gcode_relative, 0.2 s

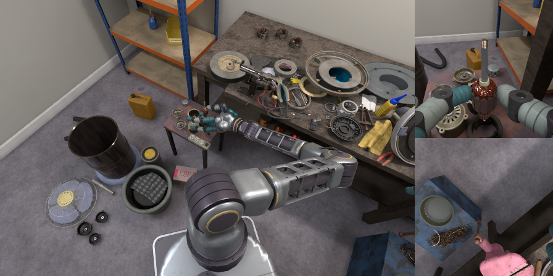R 716 3 1018, 0 0 -100, 0 100 0, 202, tips 0 -119 232, 37 116 235, 0 116 235, -37 116 235. L 155 855 636, -55 77 -33, 82 58 0, 33, tips 0 33 231, 37 -124 232, 0 -29 234, -37 -124 232. Camera -9 69 1693, 11 49 -87, 98 -22 0

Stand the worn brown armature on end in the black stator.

T1 G91 G1 X0.0 Y0.2 Z0.0
T2 G91 G1 X-2.8 Y8.1 Z-1.1 A-0.3 B0.2 C-0.5 S18.0
